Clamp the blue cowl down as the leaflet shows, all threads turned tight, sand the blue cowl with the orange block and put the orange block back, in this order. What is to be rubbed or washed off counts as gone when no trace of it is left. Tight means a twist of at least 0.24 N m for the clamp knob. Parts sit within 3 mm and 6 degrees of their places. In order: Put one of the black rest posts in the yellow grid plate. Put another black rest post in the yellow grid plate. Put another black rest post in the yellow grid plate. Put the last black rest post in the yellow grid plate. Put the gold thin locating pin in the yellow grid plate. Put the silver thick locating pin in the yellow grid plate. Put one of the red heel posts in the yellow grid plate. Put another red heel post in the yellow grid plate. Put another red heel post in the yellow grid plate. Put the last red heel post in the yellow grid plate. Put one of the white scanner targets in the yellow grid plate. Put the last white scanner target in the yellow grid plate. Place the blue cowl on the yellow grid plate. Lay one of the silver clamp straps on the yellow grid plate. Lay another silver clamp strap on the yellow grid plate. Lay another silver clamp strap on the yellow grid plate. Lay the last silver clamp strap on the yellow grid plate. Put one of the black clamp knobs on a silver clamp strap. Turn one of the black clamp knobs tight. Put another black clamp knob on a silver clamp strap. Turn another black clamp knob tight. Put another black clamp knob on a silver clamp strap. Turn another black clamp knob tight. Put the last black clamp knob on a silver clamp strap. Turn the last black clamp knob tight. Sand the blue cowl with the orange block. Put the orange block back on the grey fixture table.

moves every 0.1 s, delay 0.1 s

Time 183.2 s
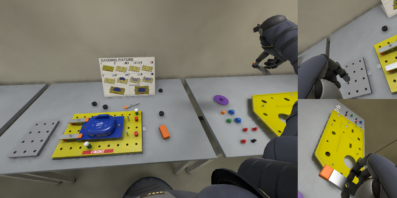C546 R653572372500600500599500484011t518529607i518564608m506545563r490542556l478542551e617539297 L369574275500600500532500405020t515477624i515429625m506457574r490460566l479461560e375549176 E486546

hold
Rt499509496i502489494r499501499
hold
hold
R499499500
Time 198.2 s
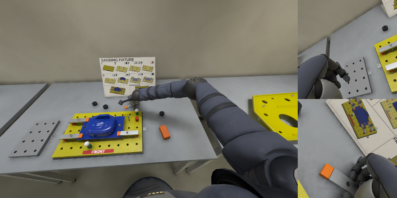C546 R470651374500600500453500588011t517528605i518564606m506543570r490540562l479539556e550567326 L369574275500600500532500405020t515477624i515429625m506457574r490460566l479461560e375549176 E486546

Rt501507498i501493498m500500497r500500497l501501498
Rl500500498
R500497499t501508498i502492498m500500497r500500497l500500498
R500486498500501500500t501509497i502491497m500500497r500501497l500500498e502488502
R500473495500504500500i501490496m500500497l500501498e504479503
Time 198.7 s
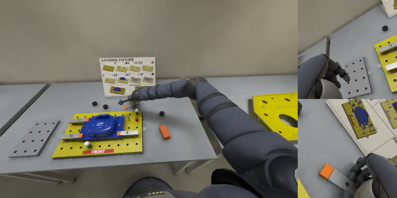C546 R470647374500600500454500589010t518529606i519564608m506543566r490540558l479540553e550565326 L369574275500600500532500405020t515477624i515429625m506457574r490460566l479461560e375549175 E486546

R501464482500508500500
R501461469500511500500t500510496m500501498r499501498l500501499
R501462462500512500500
R501466458500513500500e502479501
R501470455499513499500i502490495m500501499r500502499l500501499e495480500 Le501498499
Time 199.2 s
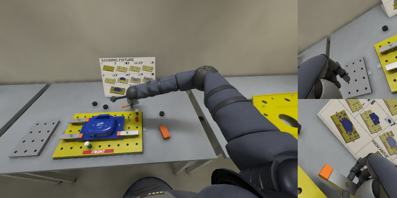C546 R471628355499600501475499597010t517529607i518564608m506544563r490541556l478541552e554554328 L369574275500600500532500405020t515477624i515429625m506457574r490460566l479461560e375549175 E486546

R500474454499513499500e491484500
R500486455499512499500e487493499 Le499503500
R501500461500511500500e484501499
R501514476500508499500
R499518492499504499500
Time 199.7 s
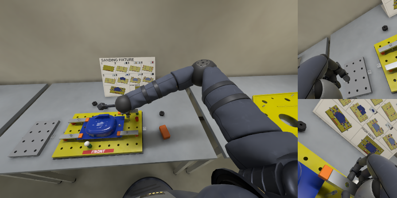C546 R471625337500600501493499600011t517529607i518564608m506545563r490543556l478542551e548551328 L369574275500600500532500405020t515477624i515429625m506457574r490460566l479461560e375549176 E486546

R500514498
hold
hold
hold
hold
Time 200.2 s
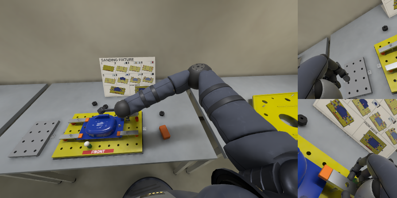C546 R471629337500600500494500600011t517529607i518564608m506545563r490543556l478542551e547553328 L369574275500600500532500405020t515477624i515429625m506457574r490460566l479461560e375549176 E486546

R500501500500501501500
R500502500500501502500
R501503500
R501504500500500501500
R500505500
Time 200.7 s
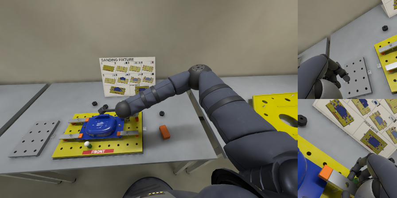C546 R471630337498600500495500600011t517529607i518564608m506545563r490543556l478542551e548555328 L369574275500600500532500405020t515477624i515429625m506457574r490460566l479461560e375549176 E486546

R500505500
R500505499
R500505499
R500505500
R500505500
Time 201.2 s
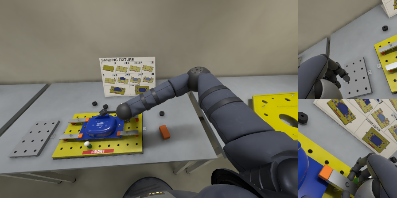C546 R471633337498600500495500600011t517529607i518564608m506545563r490543556l478542551e548557327 L369574275500600500532500405020t515477624i515429625m506457574r490460566l479461560e375549176 E486546

R500505499
R500505500
R500504500
R500499500
hold
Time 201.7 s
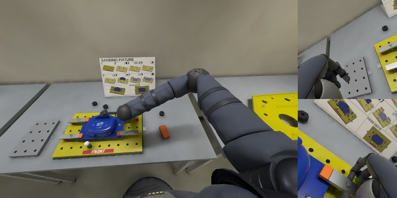C546 R471635337498600500495500600010t517529606i518564608m506545563r490543556l478542551e547558328 L369574275500600500532500405020t515477624i515429625m506457574r490460566l479461560e375549176 E486546

hold
hold
hold
hold
hold
R500501499
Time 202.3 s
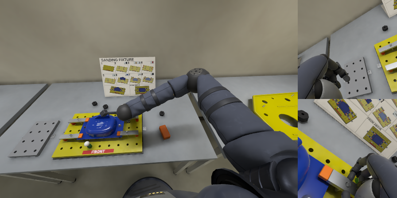C546 R471635337498600500495500600010t517529607i518564608m506545563r490543556l478542551e547558327 L369574275500600500532500405020t515477624i515429625m506457574r490460566l479461560e375549176 E486546

hold
R500502500
hold
hold
R500501500
R501500500
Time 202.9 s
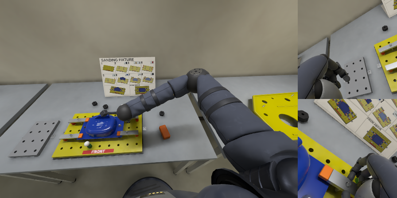C546 R471635337498600500495500600010t517529606i518564608m506545563r490543556l478542551e547558328 L369574275500600500532500405020t515477624i515429625m506457574r490460566l479461560e375549176 E486546

hold
R500499500
R500498499
R500499499
R500501499
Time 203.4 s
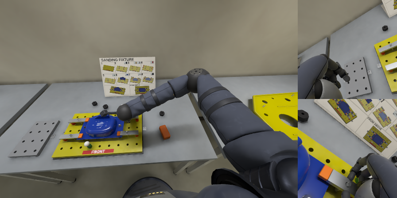C546 R471635337498600500495500600010t517529607i518564608m506545563r490543556l478542551e548558327 L369574275500600500532500405020t515477624i515429625m506457574r490460566l479461560e375549176 E486546

R500502499
R500502499
R500502500
R500502500
R500502500
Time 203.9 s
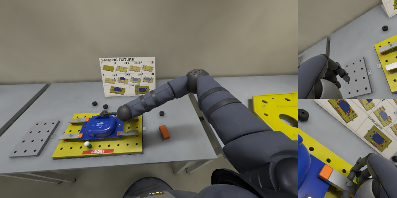C546 R471636337498600499495500600010t517529607i518564608m506545563r490543556l478542551e547559327 L369574275500600500532500405020t515477624i515429625m506457574r490460566l479461560e375549176 E486546

R501502500
R501502499
R500503499
R500503500
R500503500
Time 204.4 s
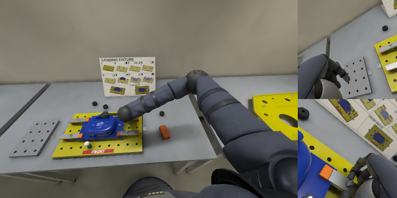C546 R471637337498600500495500600010t517529606i518564608m506545563r490543556l478542551e547560327 L369574275500600500532500405020t515477624i515429625m506457574r490460566l479461560e375549176 E486546

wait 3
R501503500
R501502499
hold
R500500500500500500500
hold
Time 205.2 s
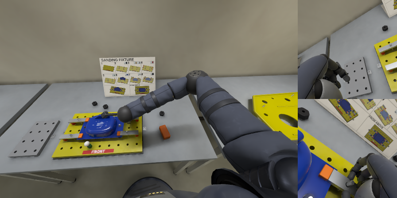C546 R471637337498600500495500600010t517529606i518564608m506545563r490543556l478542551e547560327 L369574275500600500532500405020t515477624i515429625m506457574r490460566l479461560e375549176 E486546

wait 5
Rt501507497i501492496
Rt500502499i500497499
Rt500499500i500501500
Rt500497500i500502500
Rt500496501i500504500
Rt500495500i500504500
Rt499494500i499506500m500499505r500498504l501498502
Rm500498507r500499504l501497503
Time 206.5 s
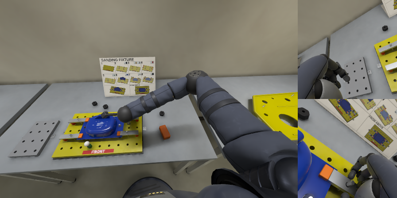C546 R471637337498600500495500600020t516522607i517571608m506544565r490542558l479541552e547560327 L369574275500600500532500405020t515477624i515429625m506457574r490460566l479461560e375549176 E486546

Rt500498500m500498507r500498507l501498506
Rm500500506r500500504l500499503
Rm500500505r500500504l500500502
Rr500500502l500500502
Rr500500502
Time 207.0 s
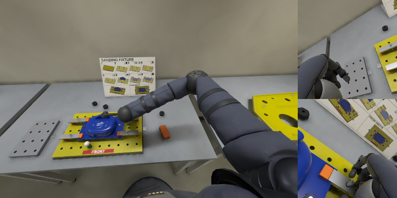C546 R471637337498600500495500600022t517521607i517572608m506543574r490541564l479539557e547560327 L369574275500600500532500405020t515477624i515429625m506457574r490460566l479461560e375549176 E486546

R500499500r500500502
R500497500r500499501l500500502
R500487500r500499501
R501477500r500499501
R501474500
R500478500
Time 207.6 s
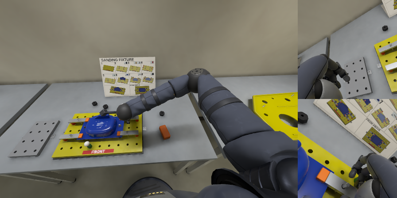C546 R471629337498600500495500600022t517521607i517572608m506543574r490540566l478539559e549556328 L369574275500600500532500405020t515477624i515429625m506457574r490460566l479461560e375549176 E486546

R500487500e499491500
Re499494500
hold
hold
R500500500
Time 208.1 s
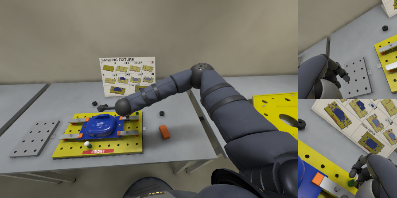C546 R471626337498600500495500600022t517521607i517572608m506543574r490540566l478539560e549553328 L369574275500600500532500405020t515477624i515429625m506457574r490460566l479461560e375549176 E486546

Rt500498504i500504506m500500505
Rt501490513i501514515m499502521
Rt501478517i504526517m498522542
Rt500471512i506527509m500555544
Rt500476504i505515502m501554529
Rt498487499i504507499m502542509
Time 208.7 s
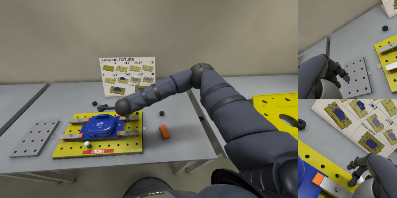C546 R471626337498600500495500600094t517490624i522603625m506594626r490540566l478539560e549553328 L369574275500600500532500405020t515477624i515429625m506457574r490460566l479461560e375549176 E486546

Rm501519500
hold
hold
hold
R509492508t499509501i500497501m500495500
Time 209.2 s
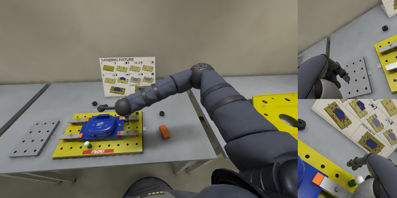C546 R472625337498600500495500600096t516488623i524605624m506606625r490540566l478539560e549553328 L369574275500600500532500405020t515477624i515429625m506457574r490460566l479461560e375549176 E486546

R519486518t499517501i500489501m500488500
R529490527i500488501m500487500
R536498533t500513500i500489500m500488500e538494498
R538502536t500514500i500490499m500488500e538495496
R538503536500500499500t500508500i500489500m500488500e535498495
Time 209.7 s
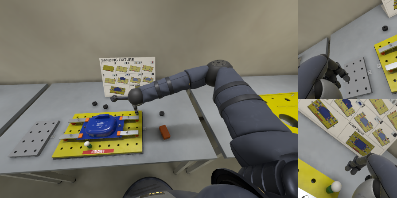C546 R487622352498600500495500600066t515509624i523590625m506590625r490540566l478539560e567550327 L369574275500600500532500405020t515477624i515429625m506457574r490460566l479461560e375549176 E486546

R538503535t500508500i500489500m500488500e534500493 Le500500499
R538504535t500504500i500499500m500499500e532499492
R538504535t501510499i500499500m500499500r500500498l501500499e528502492
R537502536t500499500i500499500m500499500r499500500l501500500e524499492
R537504536t500503500i500494500m500494500r500500499l500500499
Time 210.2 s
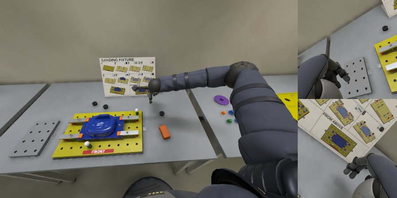C546 R508625371499600500495500600047t515520624i523582625m506581625r490540565l479539559e583550323 L369574275500600500532500405020t515477624i515429625m506457574r490460566l479461560e375549176 E486546

R536504537t500496501i500497500m500497500r500500501l500500501
R534504539t500502500
R532506540t500498500i500499500
R526507543500500499500e495504502
R519509546m500499500e484505507
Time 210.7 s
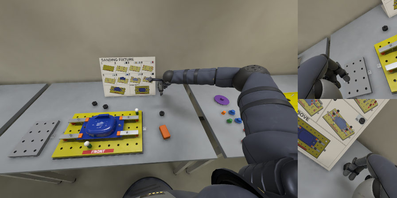C546 R527628396500600499495501600046t515517624i523578625m506578625r490540566l479539560e587552321 L369574275500600500532500405020t515477624i515429625m506457574r490460566l479461560e375549176 E486546

R509512547
R500515545501500500500
R497518534
R498520519
R499513508
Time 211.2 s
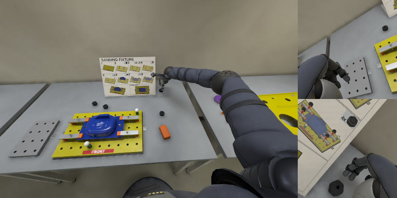C546 R529637414500600499494501600046t515517624i523578625m506577625r490540566l479539560e572561325 L369574275500600500532500405020t515477624i515429625m506457574r490460566l479461560e375549175 E486546

hold
hold
hold
R499508500
R499515500501499500500t500504500i500496500m500496500
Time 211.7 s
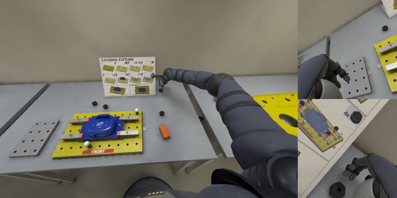C546 R528639414500600500494500600046t515517624i523578625m506577625r490540566l479539560e571563326 L369574275500600500532500405020t515477624i515429625m506457574r490460566l479461560e375549176 E486546

R500517500t500503500i500498500m500499500l500500499
R500515500500500500500t500509499i500496499m500496499r500500498l500500498
R499508499t500501500i500499500m500499500r500501500l501500500
Rt500506499i500496499m500496499r500500499l501500499
R501500500t500498501i500499501m500499501r500500501l500500501
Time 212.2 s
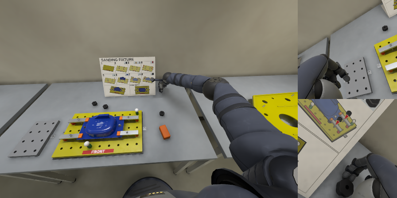C546 R528644414500600500494500600036t515522624i523573625m506573625r490540565l479539559e569567325 L369574275500600500532500405020t515477624i515429625m506457574r490460566l479461560e375549176 E486546

Rt500503500i500499500m500499500
R500500500t501508499i500497500m500496500r500500498l500501498
Rt501516497i499492499m500492498r500500497
Rt501514497
R500497499t501514497i499492499m500492498r500500497l501501498
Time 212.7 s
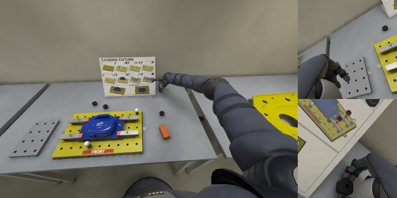C546 R528644414500600500494500600029t516527624i523571625m506571625r490540563l479540557e569567325 L369574275500600500532500405020t515477624i515429625m506457574r490460566l479461560e375549176 E486546

R500486497r500500497l501501498e506487501
R501475492m500492498l501501498
R502471477r500500497l500500498
R503472461
R499476453r500501497l500500498
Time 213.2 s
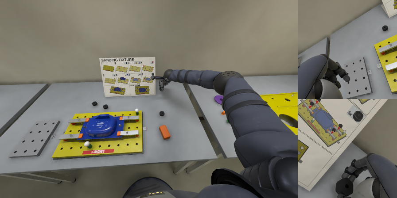C546 R529633404500600501494499600029t516526624i523570626m506570625r490540559l479541554e581556323 L369574275500600500532500405020t515477624i515429625m506457574r490460566l479461560e375549175 E486546

R492482451e527481490 Le500500501
R484486451t500515496l500501498e516484493
R478489452
R474492453499498499500r499501499
R472493455499495499500
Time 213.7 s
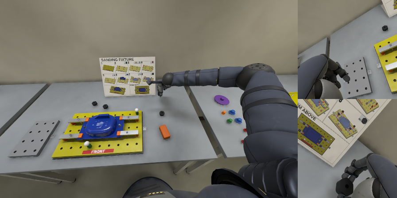C546 R519625378500600501493499600029t515527624i523570626m506570625r490541557l478542552e590549320 L369574275500600500532500405020t515477624i515429625m506457574r490460566l479461560e375549176 E486546

R472495459499490500500
R474496463499485500500t501514496r500501499l500500499e497494501
R475496466499482500500
R476496467499482500500
R476496467499482500500
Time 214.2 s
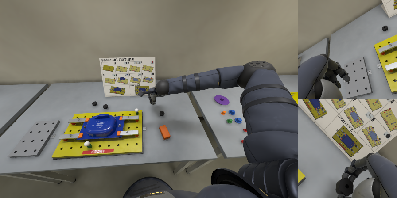C546 R505622357500600500466500594029t515527624i523570626m506570625r490542556l478542551e589547320 L369574275500600500532500405020t515477624i515429625m506457574r490460566l479461560e375549176 E486546

R477495468500481500500
R477495468500481500500e494494502
R477496468499482500500e490493504
R476496467499482500500e489495504 Le499499501
R476496467500481501500e488496504
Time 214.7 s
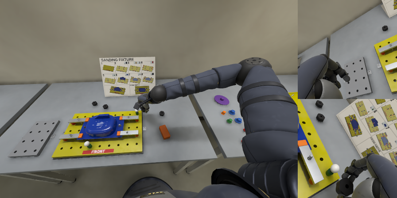C546 R491620339500600500435500576029t515527624i523570626m506570625r490542556l478542551e584545322 L369574275500600500532500405020t515477624i515429625m506457574r490460566l479461560e375549176 E486546

R478497467500481500500
R477495469500482500500
R476496468499482500500
R477497467499482500500
R477500468500482501500e479495505
